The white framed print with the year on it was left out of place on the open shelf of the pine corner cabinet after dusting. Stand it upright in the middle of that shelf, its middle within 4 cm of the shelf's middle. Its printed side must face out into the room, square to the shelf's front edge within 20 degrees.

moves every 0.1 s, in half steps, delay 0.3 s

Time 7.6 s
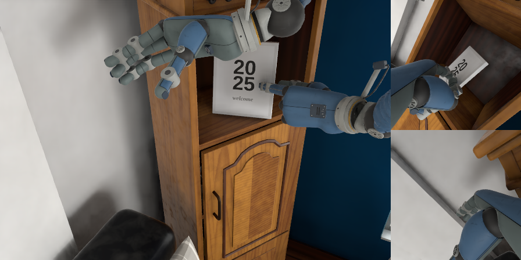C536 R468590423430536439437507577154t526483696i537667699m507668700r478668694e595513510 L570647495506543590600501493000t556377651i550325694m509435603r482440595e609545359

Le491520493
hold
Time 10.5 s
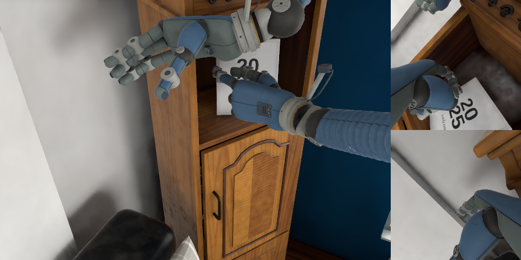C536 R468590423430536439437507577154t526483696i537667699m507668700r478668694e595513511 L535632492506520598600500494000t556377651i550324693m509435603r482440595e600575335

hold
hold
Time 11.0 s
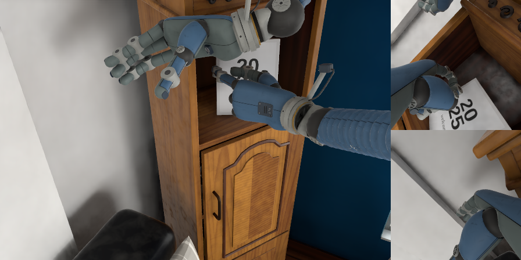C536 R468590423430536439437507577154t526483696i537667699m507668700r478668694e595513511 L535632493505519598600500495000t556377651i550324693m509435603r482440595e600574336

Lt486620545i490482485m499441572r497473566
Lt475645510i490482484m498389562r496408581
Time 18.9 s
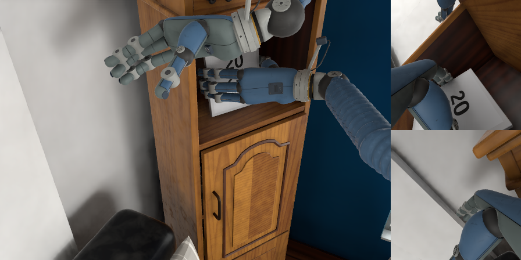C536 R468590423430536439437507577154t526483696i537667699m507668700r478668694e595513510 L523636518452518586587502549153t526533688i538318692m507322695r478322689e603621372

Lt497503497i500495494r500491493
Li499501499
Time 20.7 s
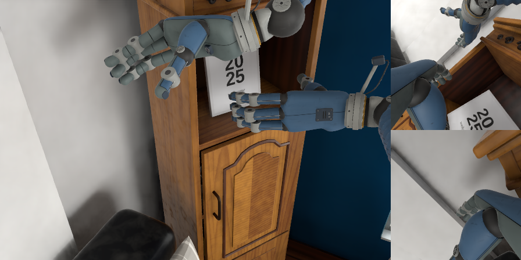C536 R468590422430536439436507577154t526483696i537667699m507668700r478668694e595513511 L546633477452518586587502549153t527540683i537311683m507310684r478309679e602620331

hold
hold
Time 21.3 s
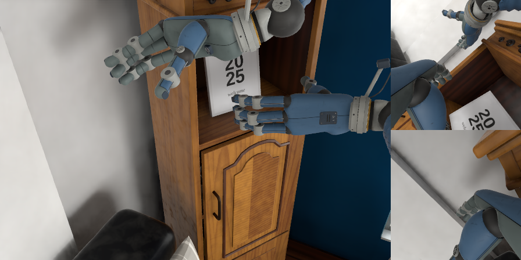C536 R468590422430536439437507577154t526483696i537667699m507668700r478668694e595513510 L546634476452518586587502549153t527540683i537311683m507310684r478309679e602620330

hold
hold
hold
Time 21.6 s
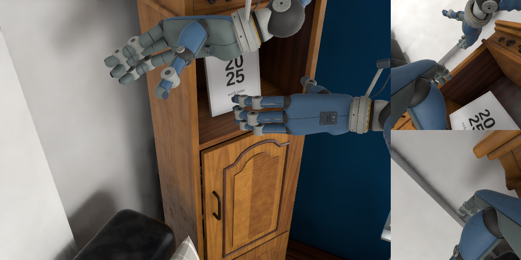C536 R468590423430536439437507577154t526483696i537667699m507668700r478668694e595513510 L546634476452518586587502549153t527540683i537311683m507310684r478309679e602620330

hold
hold
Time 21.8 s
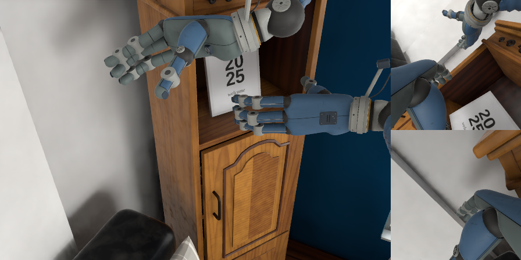C536 R468590423430536439437507577154t526483696i537667699m507668700r478668694e595513510 L546634476452518586587502549153t527540683i537311683m507310684r478309679e602620330

hold
hold
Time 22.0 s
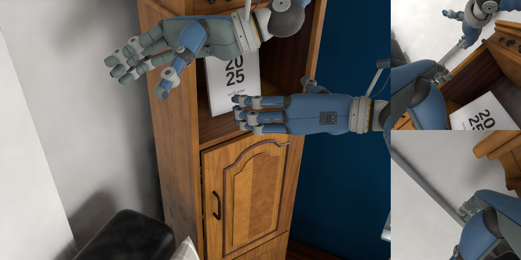C536 R468590423430536439437507577154t526483696i537667699m507668700r478668694e595513510 L546633476452518586587502549153t527540683i537311683m507310684r478309679e602620330

hold
hold
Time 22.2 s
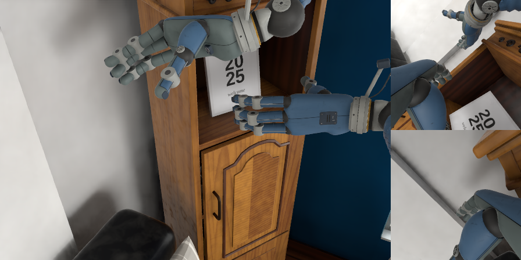C536 R468590423430536439437507577154t526483696i537667699m507668700r478668694e595513510 L546633476452518586587502549153t527540683i537311683m507310684r478309679e602620330

hold
hold
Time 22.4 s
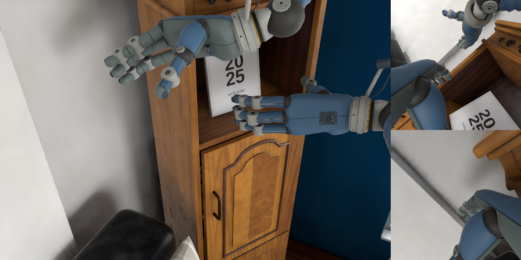C536 R468590423430536439437507577154t526483696i537667699m507668700r478668694e595513510 L546633476452518586587502549153t527540683i537311683m507310684r478309679e602620330

done
